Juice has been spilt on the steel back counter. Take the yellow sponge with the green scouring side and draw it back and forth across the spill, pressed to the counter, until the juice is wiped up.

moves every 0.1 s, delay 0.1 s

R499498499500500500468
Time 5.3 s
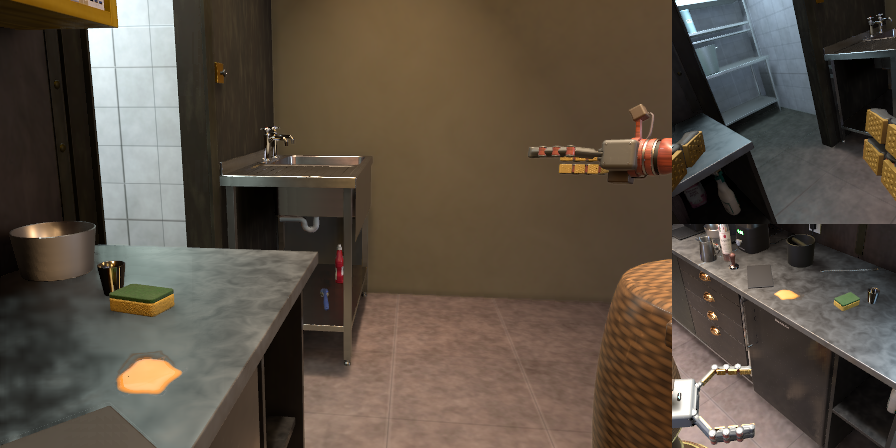C512 R605523534429507571570520568132e647418462

R495499497499499499500
R489499495498497498500
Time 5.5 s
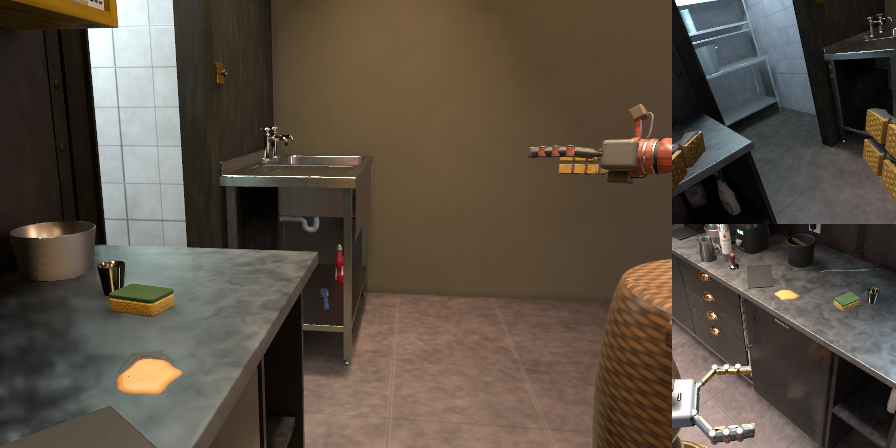C512 R605523534429507570570520568132e646418462

R477500492495494496500
R463502490492491493500
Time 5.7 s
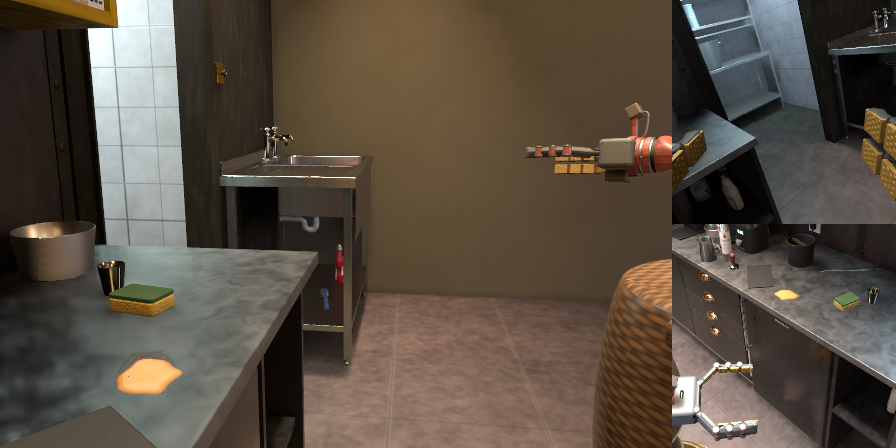C512 R602524533428510568569520570128e645417461

R453503487490488491500
R448503485490487491500
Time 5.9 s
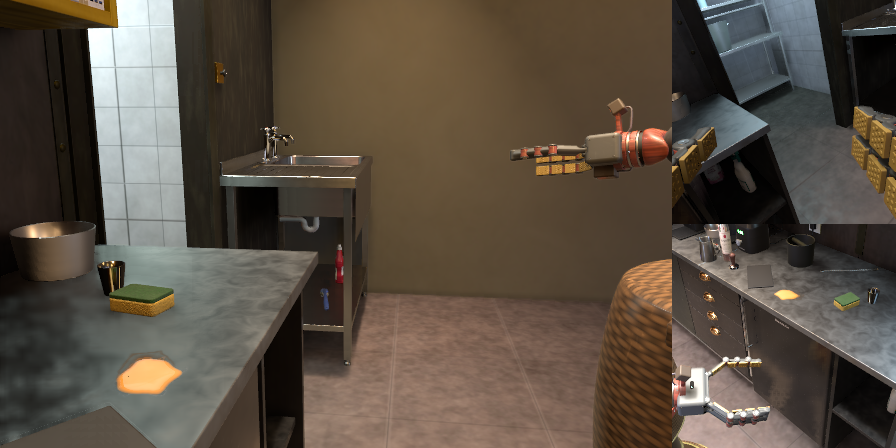C512 R593524532424518562564521573113e641414459

R447504484490487490500
R447504484491486490500
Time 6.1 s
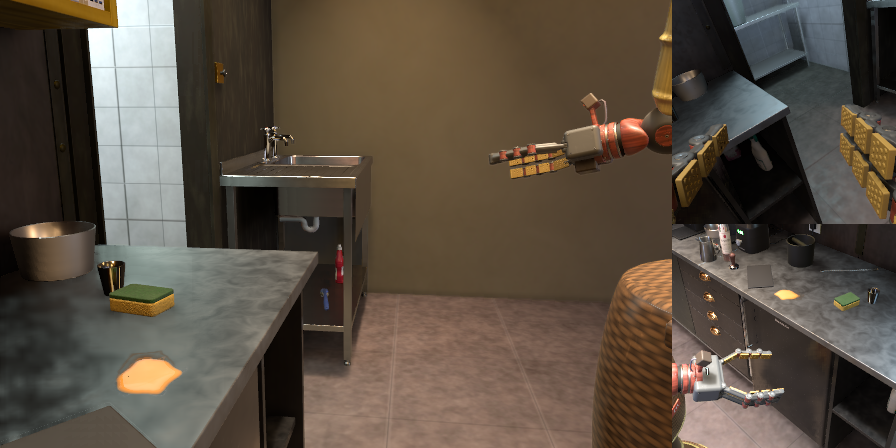C512 R582526529420528553559523578100e635410456

R447504484491487491500
R447504485492488491500
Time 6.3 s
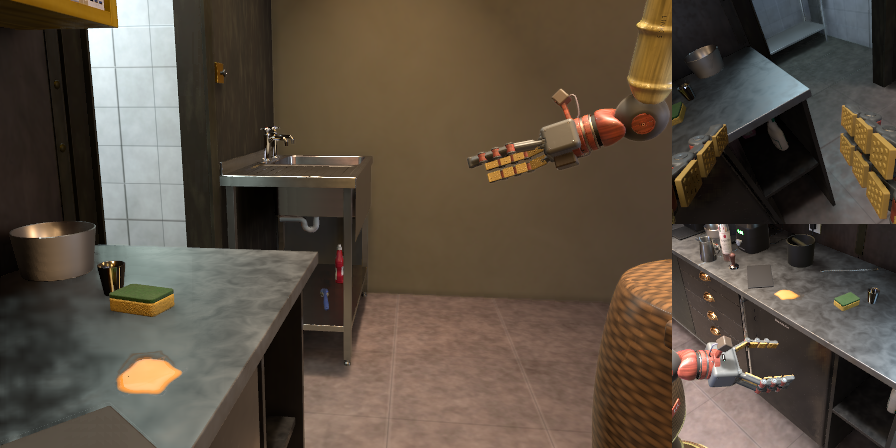C512 R570527526417537542553525581100e629407453

R446504485493488491500
R447504485494488491500
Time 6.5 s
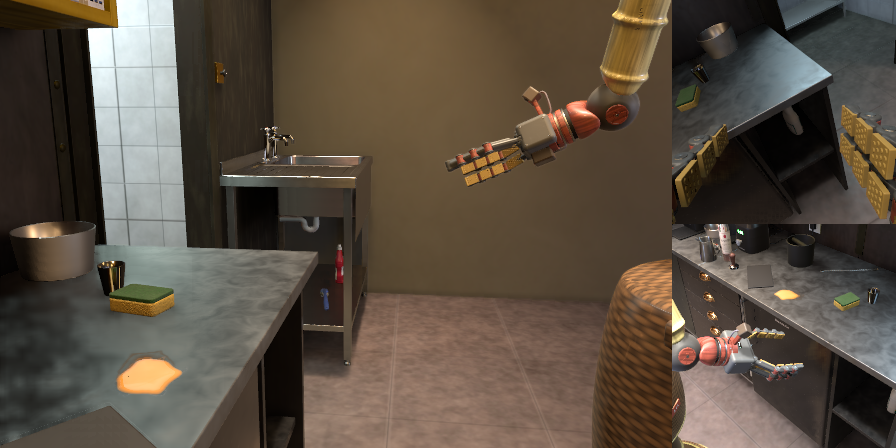C512 R558528523417544533547526584100e624406451

R447504485495488491500
R447504485495489492500
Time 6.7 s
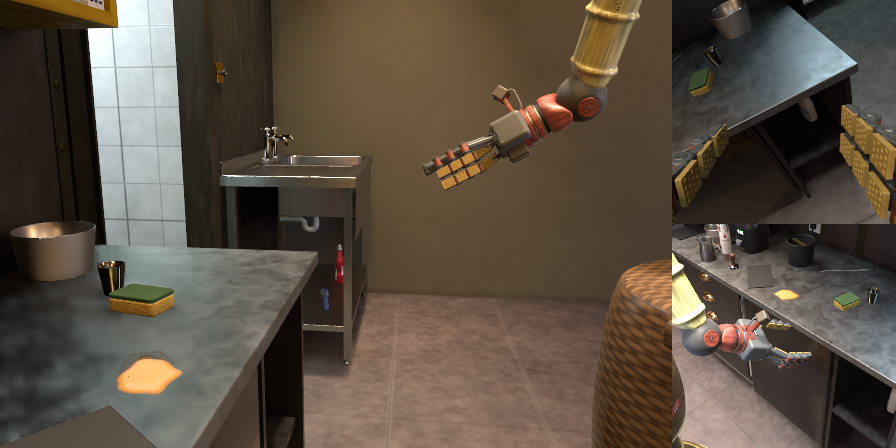C512 R547529520417551524542527587100e619405451

R447504485496490492500
R448504486497491492500
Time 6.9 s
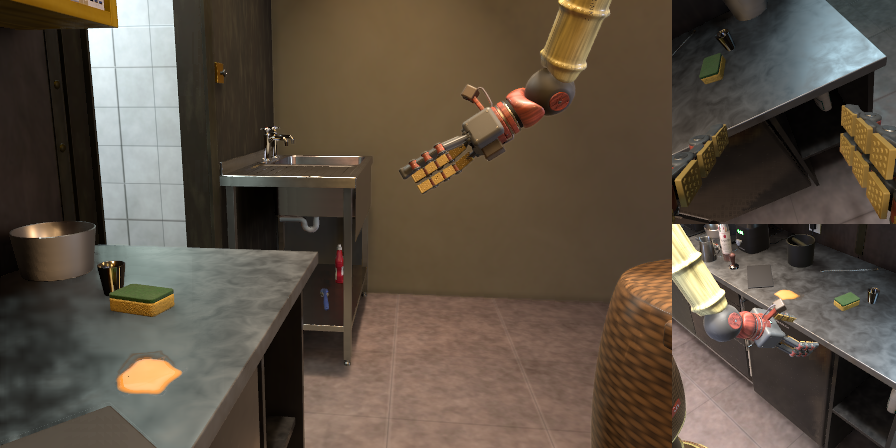C512 R535531517419557515536528589100e613405451

R448504486497491493500
R448505486497491493500
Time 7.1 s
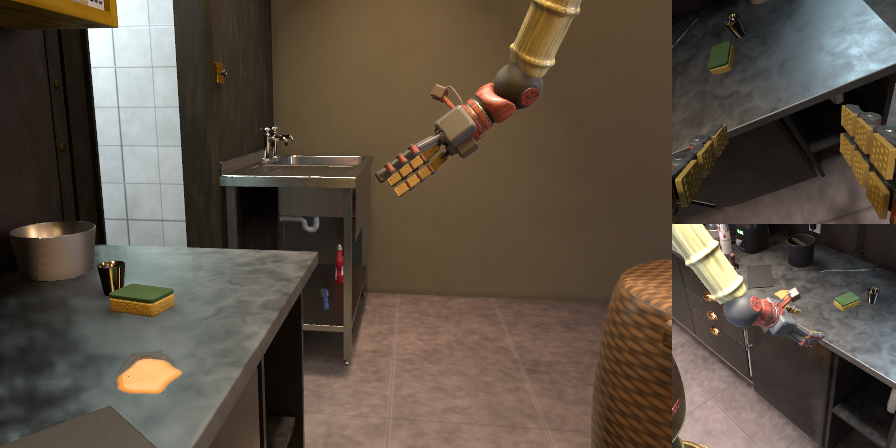C512 R524532514422562509532528590100e607405451

R448505487498492493500
R448505487499493493500
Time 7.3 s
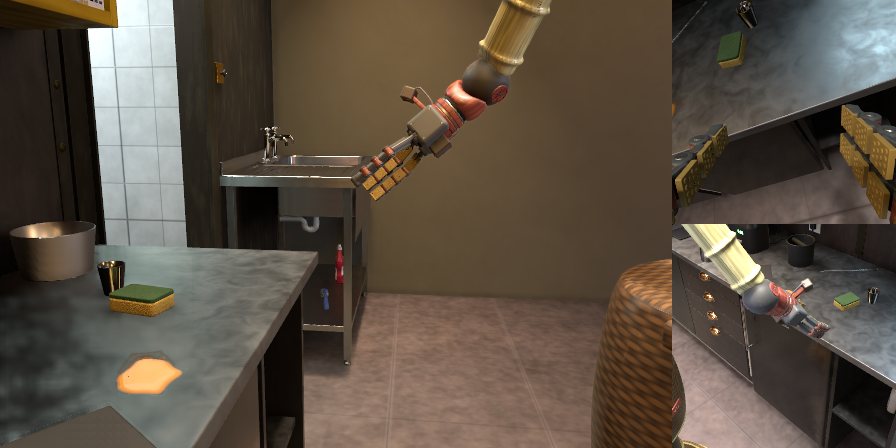C512 R512533511425567502528528592100e601406453

R448505486500494493500
R448505486501494493500
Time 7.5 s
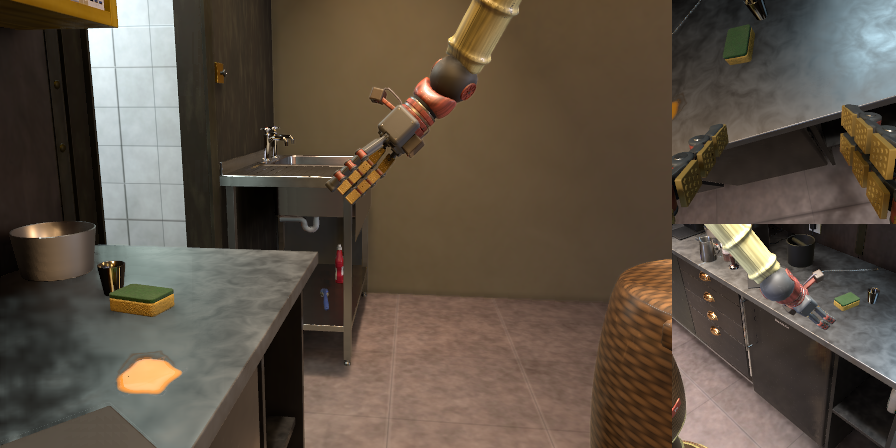C512 R500535509429571498525527593100e594408454

R449505487501495493500
R449506488502496493500
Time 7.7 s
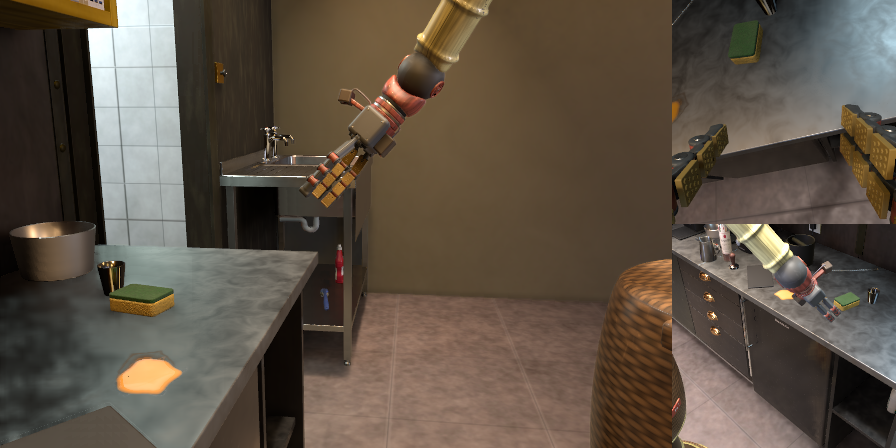C512 R489537506434575496522525594100e587410454

R449506488502496494500
R448507487503497494500
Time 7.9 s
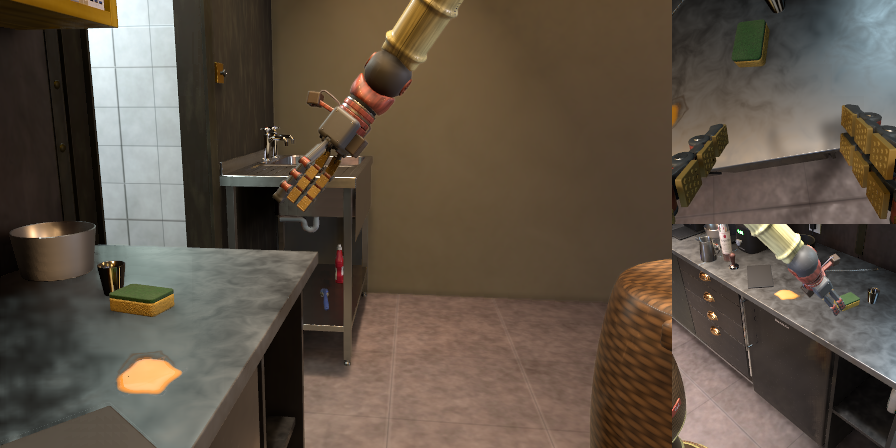C512 R477538504438579495521523595100e580413454

R449507487503498493500
R449507488504498493500
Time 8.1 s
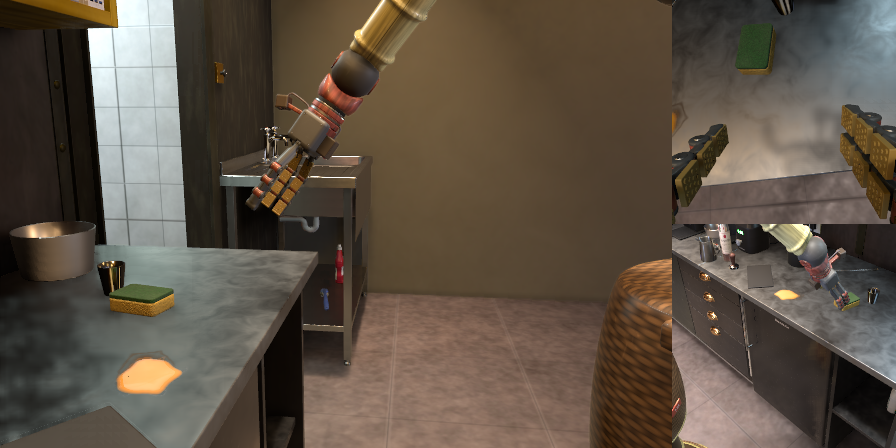C512 R466540501443582495520520596100e572417454

R449508489504499494500
R449510488504500494500
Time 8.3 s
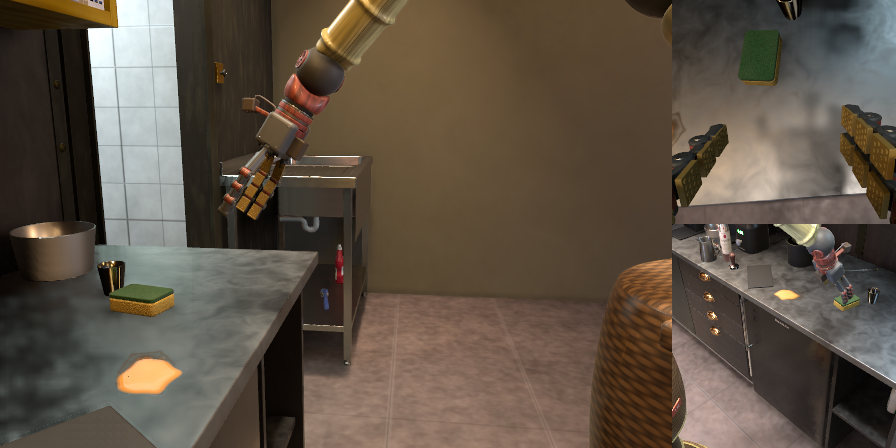C512 R454542499448585496520516597100e564422453

R450512488505501493500
R450513489506502493500
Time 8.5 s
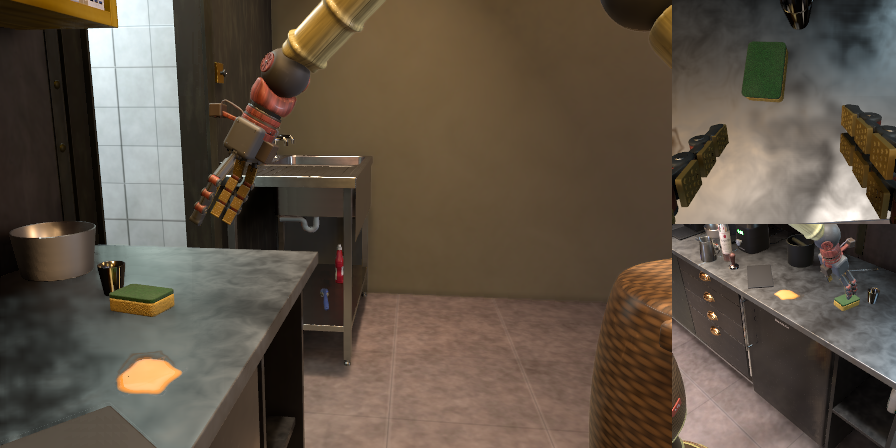C512 R443545496453588499520513597100e556428452

R454515491506503494500
R461517493505503496500
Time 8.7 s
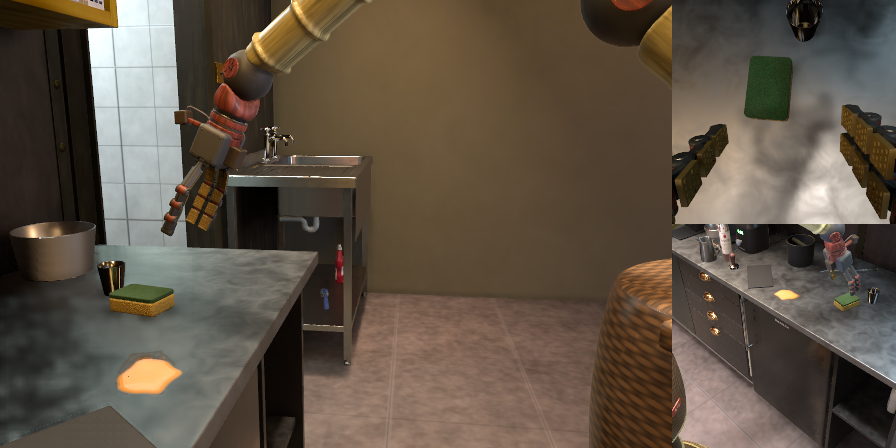C512 R432549494458591503522507597100e548436450

R474515496503502498500
R486511499501501499500
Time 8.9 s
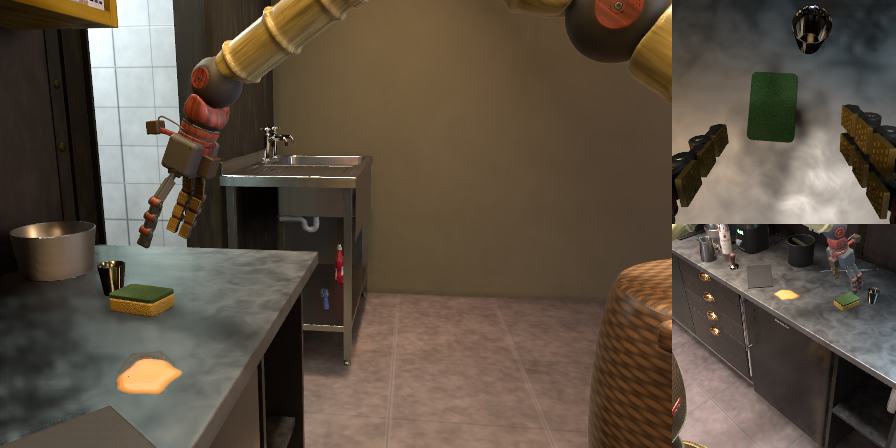C512 R423553493461592507524503597100e540444449

R495505500
hold
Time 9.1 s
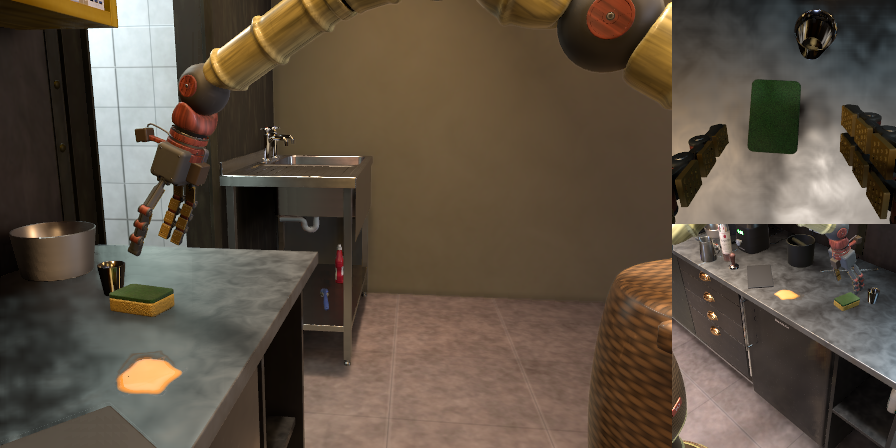C512 R421555493462592507525503597100e537449448

hold
R502498499
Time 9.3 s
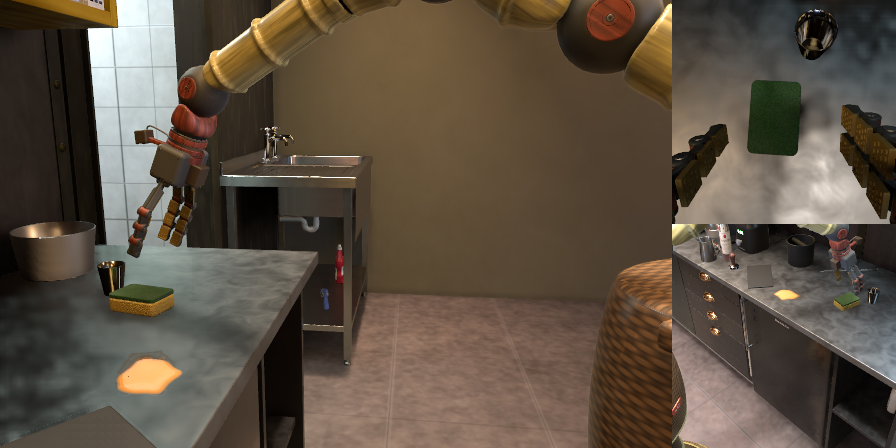C512 R421556493462592507525503597100e537450449

hold
hold
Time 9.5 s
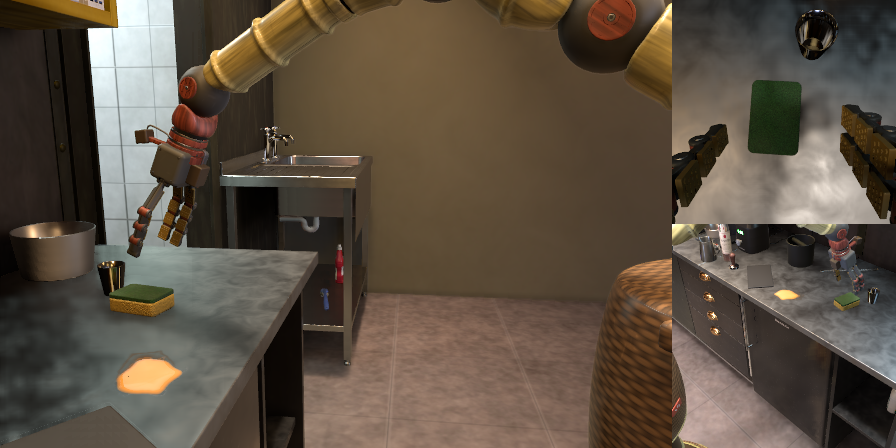C512 R421556493462592507525503597100e537450449

hold
R503496499
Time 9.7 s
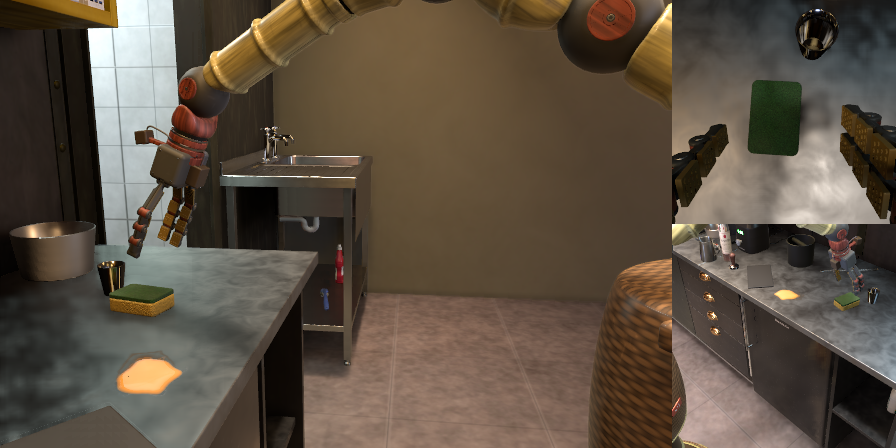C512 R421556493462592507525503597100e537450449

R503495499
hold
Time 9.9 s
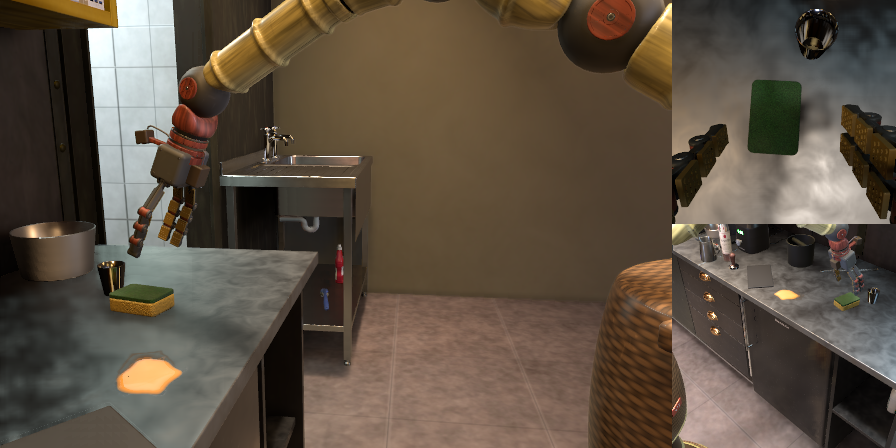C512 R421555493462592507525503597100e537450448

hold
hold
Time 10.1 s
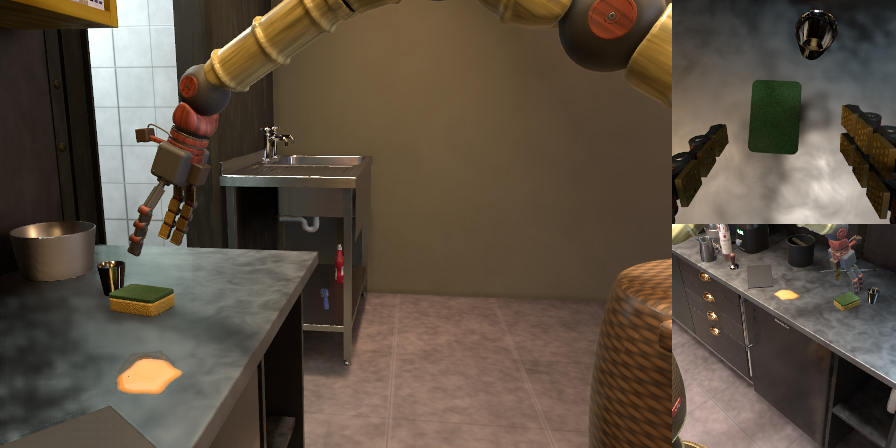C512 R421555493462592507525503597100e537449448

R502504497
R503511494
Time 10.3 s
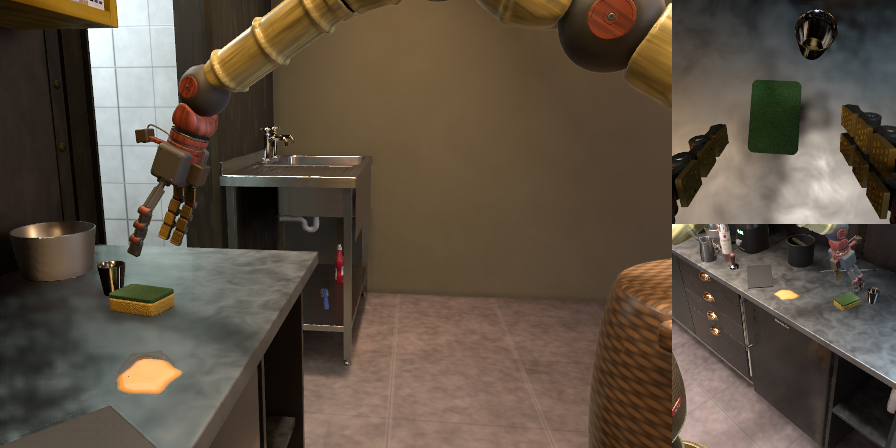C512 R421555493462592507525503597100e537450448

R501521493
R497527494501499500500
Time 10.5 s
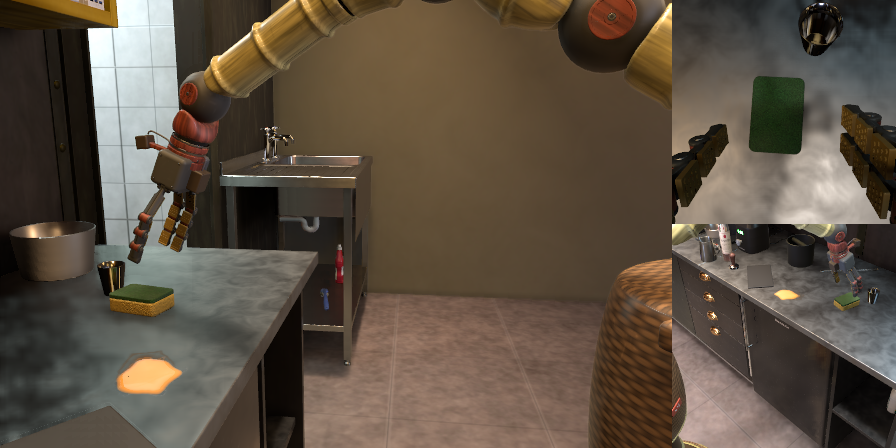C512 R421559492462592507525503597100e536450448

R494530496
R492528499
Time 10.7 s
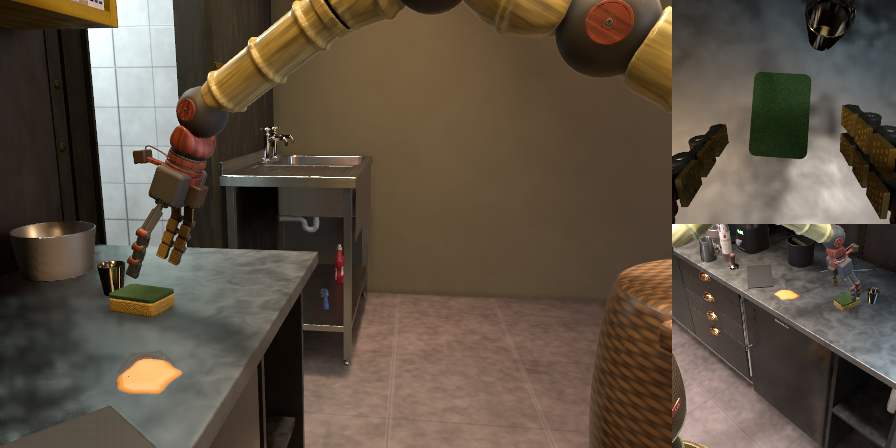C512 R420566491462592508524502597100e535454448

R493522500
R495517500
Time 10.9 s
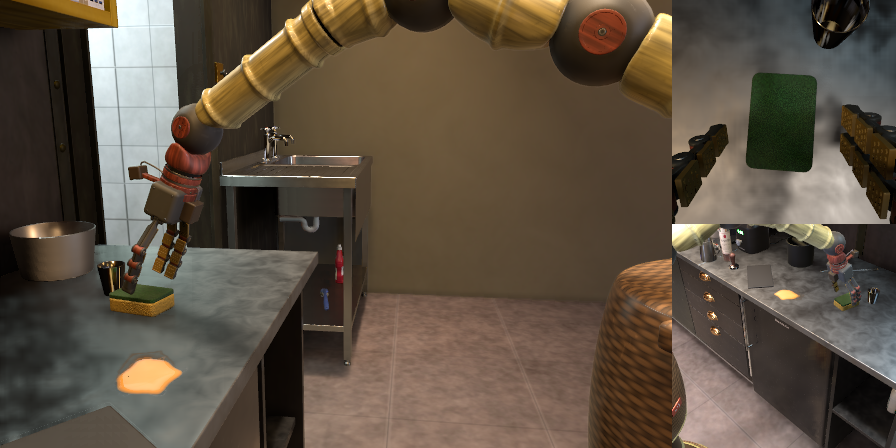C512 R418572491462592507524502597100e532459449

R497510500
R499505500
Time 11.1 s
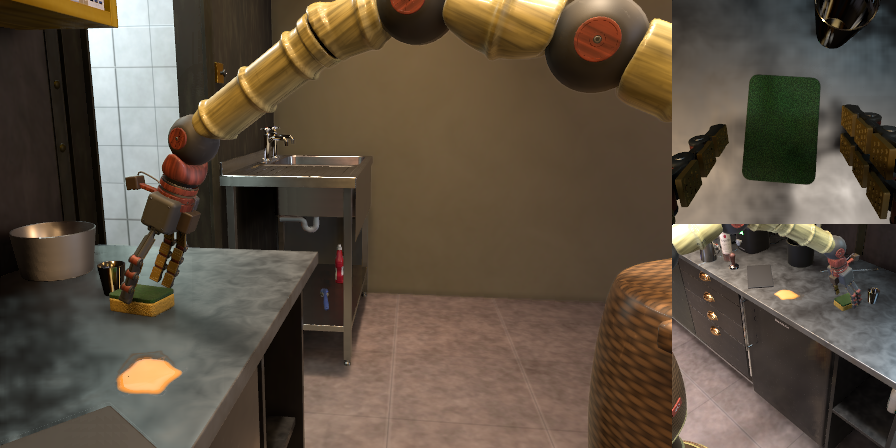C512 R416576491462592507524502597100e531463449

R500500500
hold
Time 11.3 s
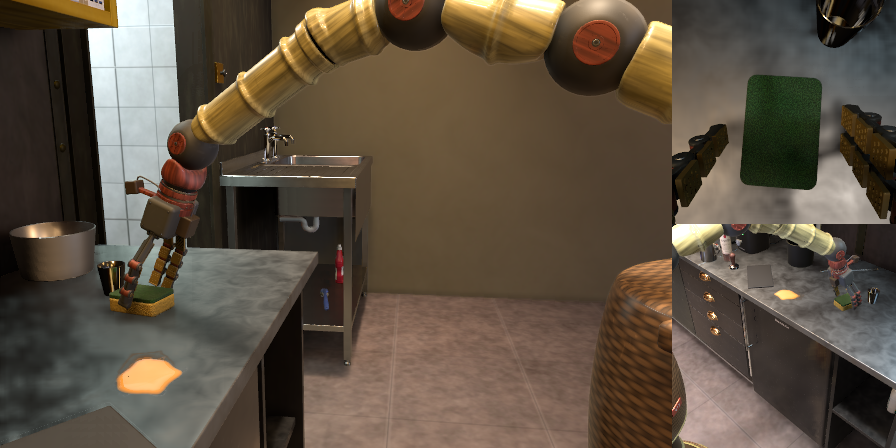C512 R416577491462592508524502597100e530465449

hold
R502498499
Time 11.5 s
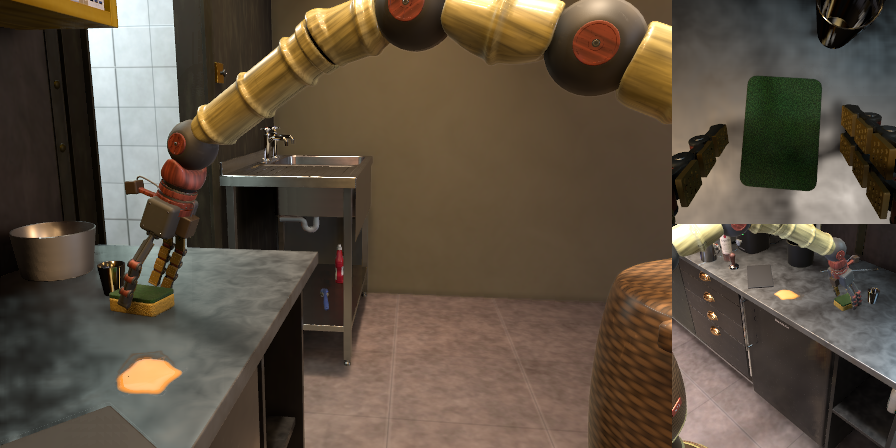C512 R416577491462592508524502597100e530465449

hold
hold
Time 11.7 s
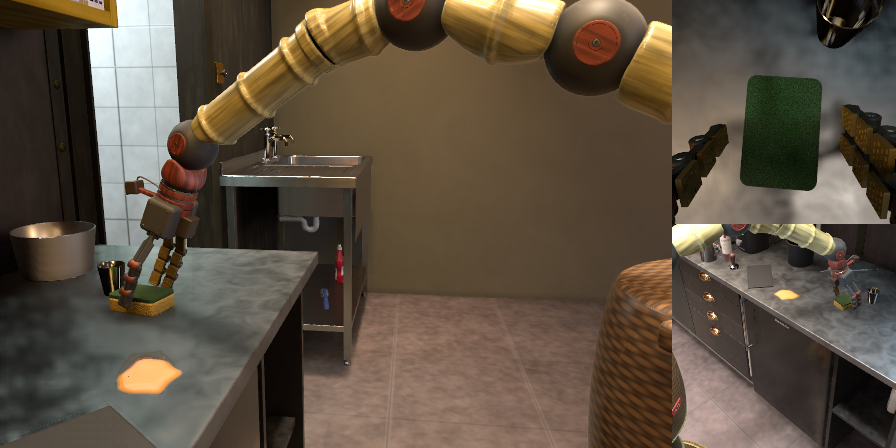C512 R416577491462592508524502597100e530465449

R502497498
hold
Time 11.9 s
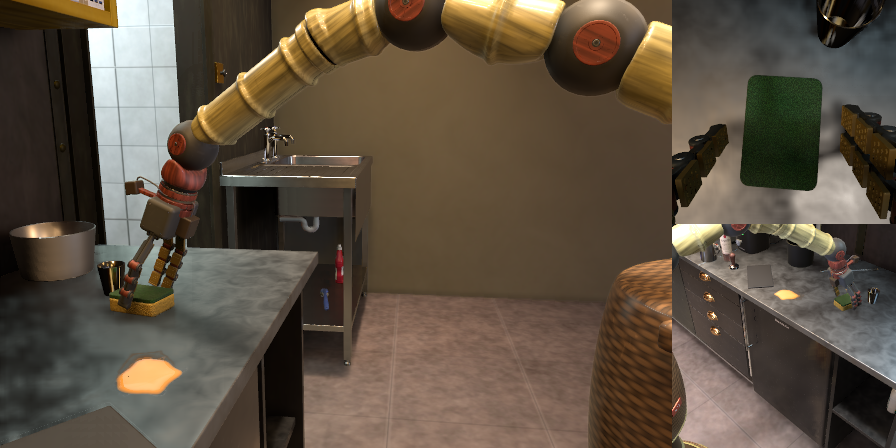C512 R416577491462592508524502597100e530465449

hold
hold
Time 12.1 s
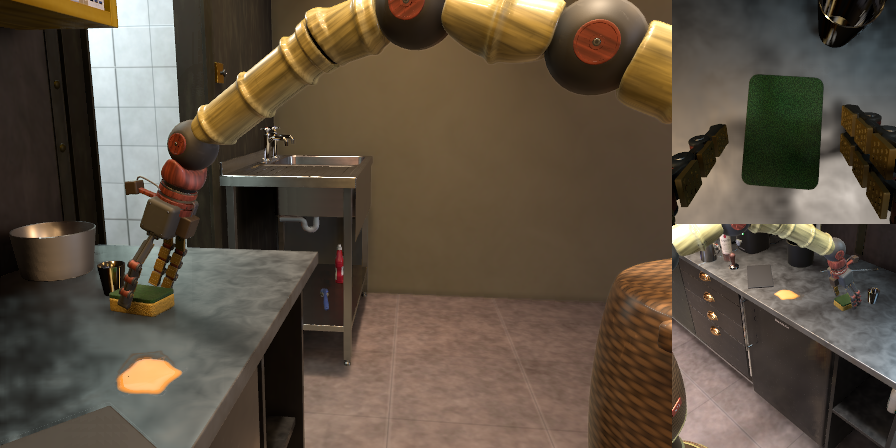C512 R416577491462592508524502597100e530465449

R501498500500500500460
R501498500500500500460
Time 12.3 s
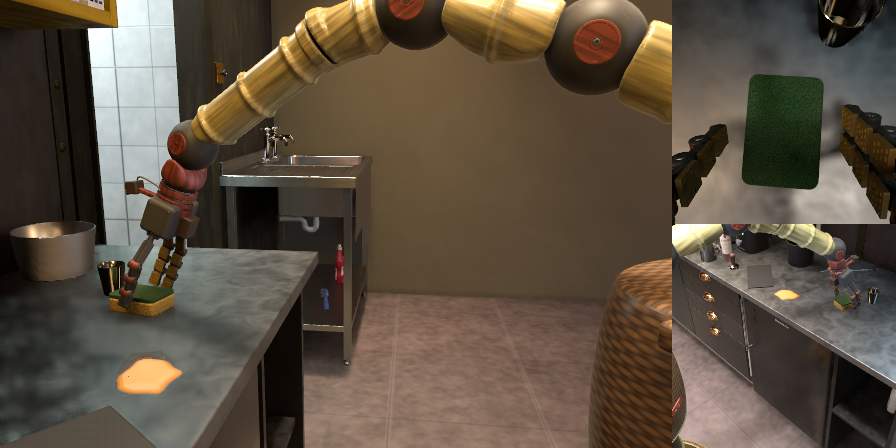C512 R416577491462592508524502597100e530465449

R502498500500500500460
hold
